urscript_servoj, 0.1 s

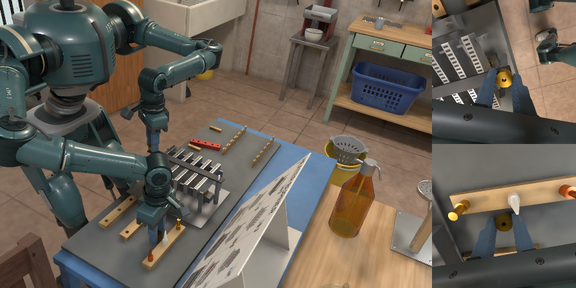R joints 83 40 -103 83 -93 72 -140, 516 -228 30, 0 0 -100, 8 -100 0, 25. L joints 84 11 -88 106 -96 92 154, 355 -32 134, 0 0 -100, -86 51 0, 23. Torso joints 389. Base. Camera 901 -760 759, -35 75 -56, 87 48 10
servoj([1.4493, 0.6998, -1.7908, 1.4536, -1.6308, 1.2597, -2.4501]) # right
rq_move(197) # right
servoj([1.4673, 0.1922, -1.5404, 1.8413, -1.6701, 1.6094, 2.6803]) # left
rq_move(201) # left
set_torso([0.389])
set_base([0.000, 0.000, 0.0000])

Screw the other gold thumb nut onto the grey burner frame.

servoj([1.4882, 0.7017, -1.7730, 1.4724, -1.6094, 1.3052, -2.4456]) # right
rq_move(255) # right
servoj([1.4638, 0.1924, -1.5442, 1.8397, -1.6746, 1.6053, 2.6792]) # left
rq_move(254) # left
